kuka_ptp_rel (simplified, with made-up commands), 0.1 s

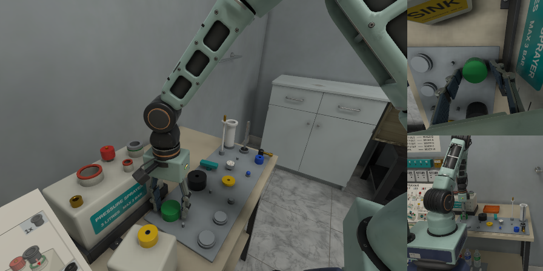R joints 15 39 23 111 -26 35 -79, 488 24 796, 0 -1 -100, 97 25 0, 70. Torso joints 313. Base. Camera 224 315 1232, 44 -76 -47, -86 -51 3

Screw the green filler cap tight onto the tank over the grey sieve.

GRIP(41.7)
